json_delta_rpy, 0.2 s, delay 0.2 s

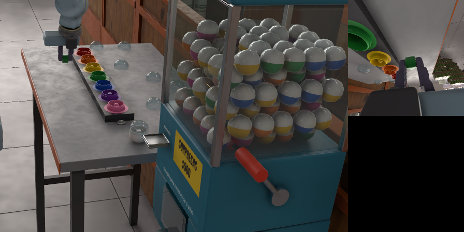R 414 225 82, 0 27 -96, -100 2 1, 19. Base. Camera 111 -1442 703, 34 83 -43, 94 -34 8

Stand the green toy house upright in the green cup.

{"arm": {"position": {"x": -5.9, "y": 0.3, "z": 0.1}, "rotation": {"roll": 9.0, "pitch": 0.5, "yaw": 3.8}, "grip": 0.22}}
